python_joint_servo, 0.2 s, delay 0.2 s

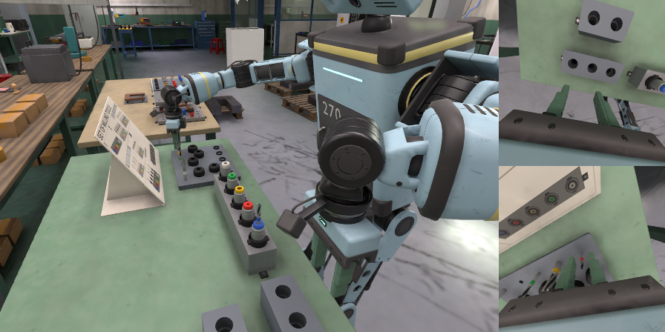R joints 80 56 -78 64 -98 80 -157, 520 -500 900, 0 0 -100, -27 -96 0, 24. L joints 131 76 -119 117 -84 87 -142, 378 401 1058, 0 0 -100, -1 -100 0, 46. Torso joints 499. Base. Camera 592 655 1413, -28 -83 -48, -95 32 1
right.servo_j([1.401, 0.980, -1.356, 1.124, -1.713, 1.389, -2.738])
right.gripper.move(0.024)
left.servo_j([2.289, 1.329, -2.068, 2.035, -1.468, 1.517, -2.479])
left.gripper.move(0.046)
torso.move(0.499)
base.move(0.000, 0.000, 0.000)

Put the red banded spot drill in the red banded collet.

right.servo_j([1.400, 0.979, -1.357, 1.124, -1.714, 1.387, -2.737])
right.gripper.move(0.000)
